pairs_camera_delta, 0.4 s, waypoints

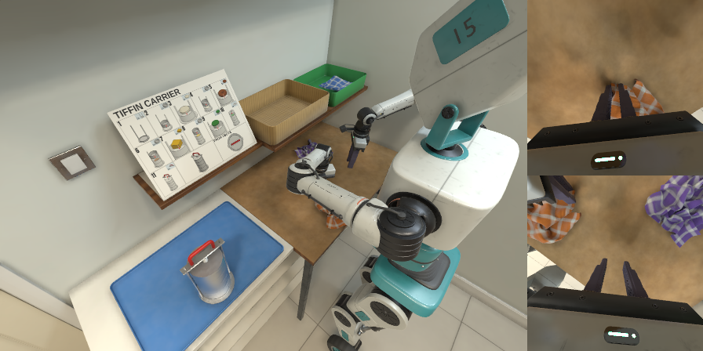R 430 -65 1198, -2 72 70, 17 -68 71, 38. L 259 88 1180, 6 72 69, 99 -14 6, 16. Base. Camera 900, -5 -73 -69

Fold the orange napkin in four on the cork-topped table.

R: position x=+0 y=+0 z=+1 | L: position x=+6 y=+2 z=+2 rotation rx=-0.1 ry=-0.1 rz=+0.3 grip=-9
